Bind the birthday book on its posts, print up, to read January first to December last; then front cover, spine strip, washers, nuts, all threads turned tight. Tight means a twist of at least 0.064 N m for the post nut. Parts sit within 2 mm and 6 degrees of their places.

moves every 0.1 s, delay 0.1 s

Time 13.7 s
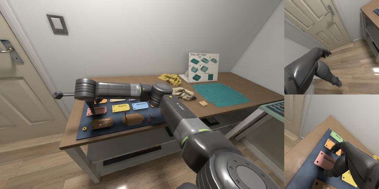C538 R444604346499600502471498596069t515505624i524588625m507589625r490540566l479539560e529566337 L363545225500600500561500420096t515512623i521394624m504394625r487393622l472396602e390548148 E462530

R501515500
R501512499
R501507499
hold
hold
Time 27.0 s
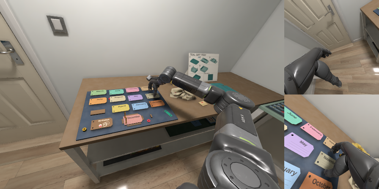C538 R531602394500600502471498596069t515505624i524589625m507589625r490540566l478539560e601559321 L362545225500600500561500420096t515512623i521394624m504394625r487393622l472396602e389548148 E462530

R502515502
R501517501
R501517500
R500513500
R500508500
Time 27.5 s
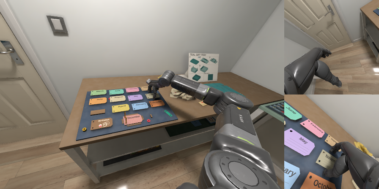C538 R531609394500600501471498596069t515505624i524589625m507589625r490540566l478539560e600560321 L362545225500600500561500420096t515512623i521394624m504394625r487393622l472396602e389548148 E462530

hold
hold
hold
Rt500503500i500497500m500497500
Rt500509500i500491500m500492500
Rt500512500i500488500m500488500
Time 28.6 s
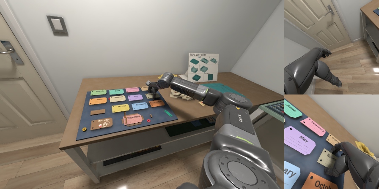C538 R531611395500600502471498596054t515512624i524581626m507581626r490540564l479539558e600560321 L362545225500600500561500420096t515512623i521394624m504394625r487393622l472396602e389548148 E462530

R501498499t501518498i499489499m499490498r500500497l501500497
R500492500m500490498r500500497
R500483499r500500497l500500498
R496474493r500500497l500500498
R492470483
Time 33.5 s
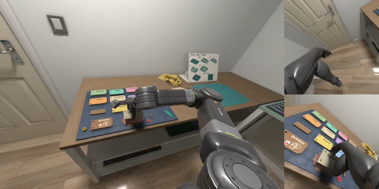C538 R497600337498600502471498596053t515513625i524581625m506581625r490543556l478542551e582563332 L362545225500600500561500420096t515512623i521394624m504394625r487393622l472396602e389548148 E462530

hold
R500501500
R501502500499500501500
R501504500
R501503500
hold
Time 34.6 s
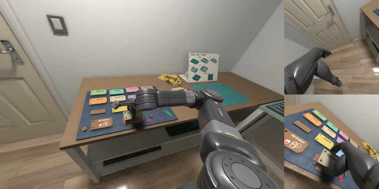C538 R497602336497600501471499596053t515513624i524581625m507581625r490543556l478542551e583564332 L362545225500600500561500420096t515512623i521394624m504394625r487393622l472396602e389548148 E462530

hold
R501503500e500498500
R500506500e500499500
R500510500500500499500
R501511499
R501513499
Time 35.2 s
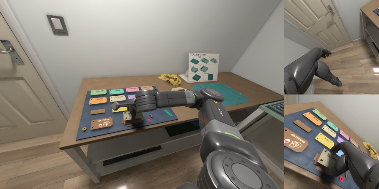C538 R497604337497600501471498596053t515513624i524581625m507581625r490543556l478542551e583564332 L362545225500600500561500420096t515512623i521394624m504394625r487393622l472396602e389548148 E462530

R501512500501500500500
R501511500
R501509500
hold
hold
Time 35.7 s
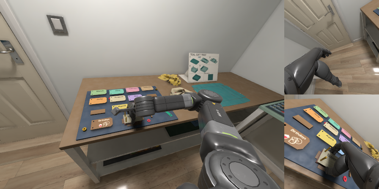C538 R497610336498600501471498596053t515513624i524581625m507581625r490543556l478542551e583566332 L362545225500600500561500420096t515512623i521394624m504394625r487393622l472396602e389548148 E462530

hold
R500499500500500499500t502514498i499493499m499494499
Rt500505500i500498500m500498500
Rt500499500i500501500m500501500
Ri500501500m500501500
Rt500498500i500502500m500502500
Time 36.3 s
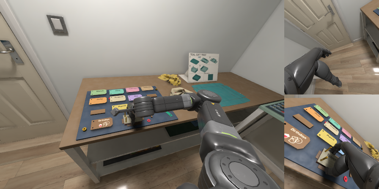C538 R497610337499600501471498596055t516512624i524582625m506582626r490543556l478542551e582566332 L362545225500600500561500420096t515512623i521394624m504394625r487393622l472396602e389548148 E462530

Rt500498500i500502500m500502500
Rt500494500i500505500m500505500r500499501l500499501
Ri500506500m500506500r500499502l500500503
Ri500504500r500498506l500499504
Rr500499504l501498506
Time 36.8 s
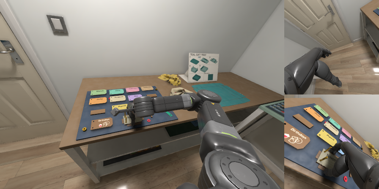C538 R497610337499600501471498596065t515506624i524587626m506587626r490542557l478542552e582566332 L362545225500600500561500420096t515512623i521394624m504394625r487393622l472396602e389548148 E462530

R501498500r500498506
R501493500r500499505l500499502
R501485500l500500502
R501471499
R503462501r500500501
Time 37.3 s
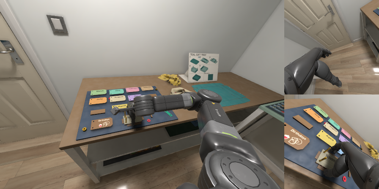C538 R497608337499600501471498596069t515505624i524588625m506589626r490540565l478540558e582565332 L362545225500600500561500420096t515512623i521394624m504394625r487393622l472396602e389548148 E462530

R514464512
R527475524l501499501
R538488533
R542496537
R543503539
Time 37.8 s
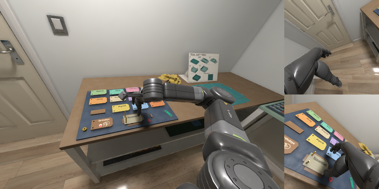C538 R506595344499600501471498596069t515505624i524588625m506589626r490540566l479539560e592560328 L362545225500600500560500420096t515512623i521394624m504394625r487393622l472396602e389548148 E462530

R543505540
R543509539
R542512538
R540513536
R536512532
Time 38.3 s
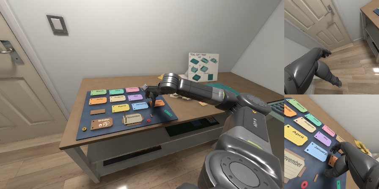C538 R526598362499600501471499596069t515505624i524588625m506589626r490540566l479539560e608556313 L362545225500600500561500420096t515512623i521394624m504394625r487393622l472396602e389548148 E462530

R527509524
R518506516
R508502508
R503500503
hold
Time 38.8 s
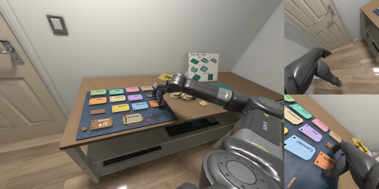C538 R537602373499600501471498596069t515505624i524588625m506589626r490540566l479539560e613554308 L362545225500600500561500420096t515512623i521394624m504394625r487393622l472396602e389548148 E462530

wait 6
R499500500
hold
hold
hold
R500504499
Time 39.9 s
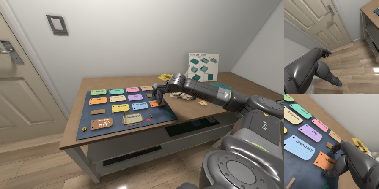C538 R537602373499600501471498596069t515505624i524588625m506589626r490540566l479539560e613554308 L362545225500600500561500420096t515512623i521394624m504394625r487393622l472396602e389548148 E462530

R501509499
R501515500
R501517501
R500517500
R500514500
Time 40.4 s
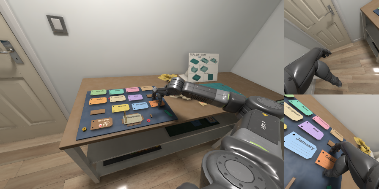C538 R537608373499600501471498596069t515505624i524588625m506589626r490540566l479539560e613554308 L362545225500600500561500420096t515512623i521394624m504394625r487393622l472396602e389548148 E462530

hold
R500502500
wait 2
Rt500506500i500495500m500494500
Rt500512500i500489500m500489500
Rt500512500i500488500m500488500
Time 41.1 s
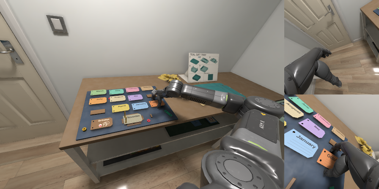C538 R537611373499600501471498596064t516507624i524586626m506586626r490540566l479539560e613554308 L362545225500600500561500420096t515512623i521394624m504394625r487393622l472396602e389548148 E462530

Rt500501500i500499500m500499500
Rt500507500i499499500m500499499r500500499l500500499
Rt501515498i499496499m500496498r500500497l500500497
Rt501518498i499493499m500493498l501500497
Rt501516498i499492499r500500497
R500496500t500517498i499489499m500489498r500500497l501501497
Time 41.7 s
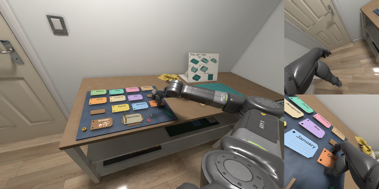C538 R537611373499600501471498596053t516514624i524582625m507582625r490540564l479539557e613554308 L362545225500600500561500420096t515512623i521394624m504394625r487393622l472396602e389548148 E462530

R500489500
R498480497r500500497
R494471493m499491498r500500497l500500498
R484468483
R472471473t501518497i500491499r500501497l500500498
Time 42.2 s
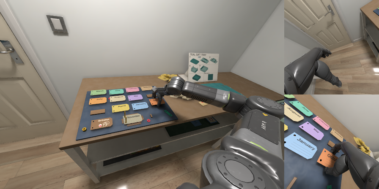C538 R536603372499600502471498596053t515513625i523581625m506581625r490540559l479540554e612554309 L362545225500600500561500420096t515512623i521394624m504394625r487393622l472396602e389548148 E462530

R463479464
R459486459
R458492458m500491499r499501499l500501499e474505527
R457496457e467506530
R459498459e462507531
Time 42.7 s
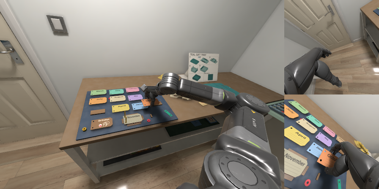C538 R520596356499600502471498596053t515513624i524581625m506581625r490541557l479540552e605557316 L362545225500600500561500420096t515512623i521394624m504394625r487393622l472396602e389548148 E462530

R462502461r500502499l500501499e460509530
R469503468e463507524
R478504477
R488504487
R495503494
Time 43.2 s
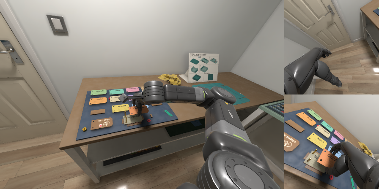C538 R504596340499600502471498596053t515513624i524581625m506581625r490543556l478542551e589560329 L362545225500600500560500420096t515512623i521394624m504394625r487393622l472396602e389548148 E462530

hold
hold
hold
Rt502518497i499491499
hold
hold
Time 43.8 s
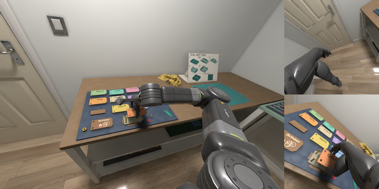C538 R502597338499600501471498596053t515513624i524581625m506581625r490543556l478542551e587561330 L362545225500600500561500420096t515512623i521394624m504394625r487393622l472396602e389548148 E462530

hold
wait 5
R502500500
hold
hold
hold
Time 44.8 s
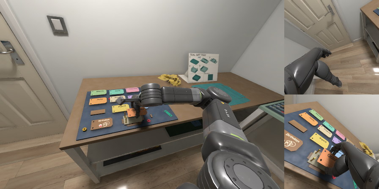C538 R502597338499600501471498596053t516513624i524581625m506581625r490543556l478542551e587561330 L362545225500600500561500420096t515512623i521394624m504394625r487393622l472396602e389548148 E462530

R496499498
R491499496501500499500
R487500495
R489502496500499499500
R493503497
R498504499
